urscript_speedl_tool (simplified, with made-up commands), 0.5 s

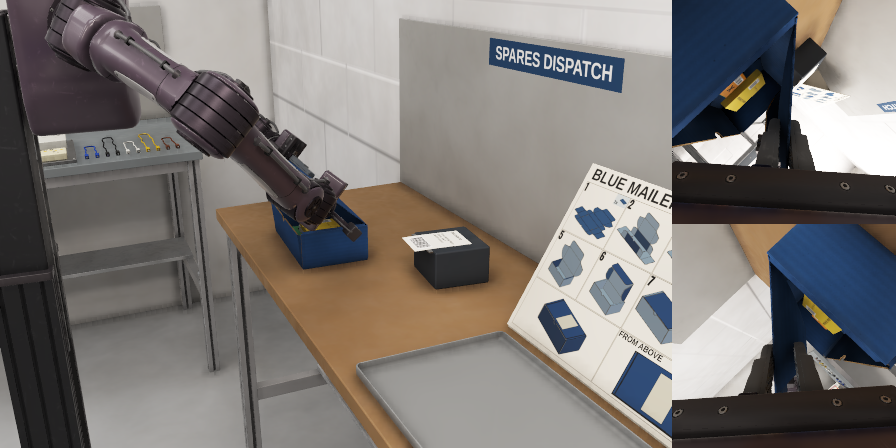R -36 463 1428, 9 30 95, -61 77 -18, 21. L -83 461 1601, 59 32 -74, 62 -76 18, 8. Base. Camera 1447, -1 34 94, 100 3 0

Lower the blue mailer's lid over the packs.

right: speedl(in_tool([0.023, -0.051, -0.109, -0.28, 0.40, 0.30]), a=5)
right: rq_move(177)
left: speedl(in_tool([-0.001, 0.000, 0.001, 0.00, 0.00, 0.00]), a=5)
left: rq_move(255)
set_base([0.000, 0.000, 0.000])
